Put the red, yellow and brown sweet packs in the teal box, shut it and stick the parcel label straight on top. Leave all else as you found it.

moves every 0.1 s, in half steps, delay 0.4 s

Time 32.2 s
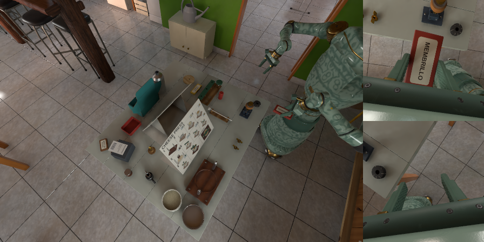C560 R650744506459591491478500598069e706702574 L655731398468591525561500579055e715699328

B494483513
B496488509
B498494504
B500497502
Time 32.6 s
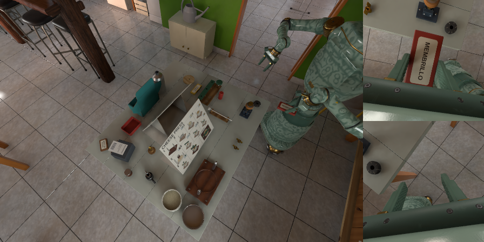C560 R651744512459591488472500596069e702702584 L663731405466591523556500583055e728699339

B502494504
B505488508
B508482513
B511475517
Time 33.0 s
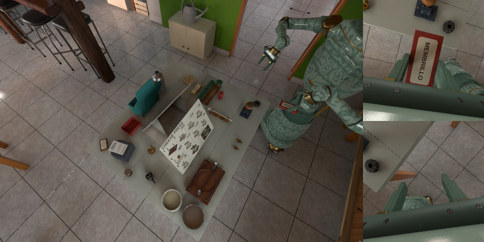C560 R651744514460591487470500595069e700702587 L665732407466591522554500584055e733699344

B513469521
B515464525
B518458529
B521453533
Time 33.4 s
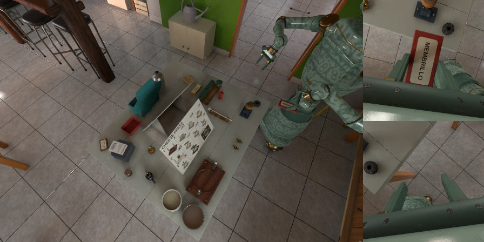C560 R646744516460591486467500594069e695702590 L664732409465591521551500586055e734699348

B522449536
B524444539
B526440541
B528438543
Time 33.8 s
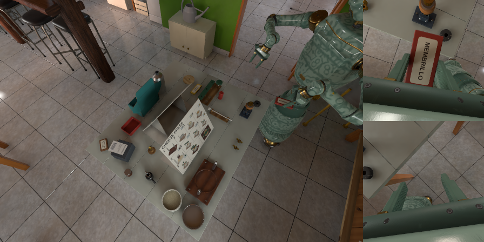C560 R634744521461591483460500592069e678702599 L660732416463591518544500590055e734699360

B529436545
B529434546
B530433547
B530433547
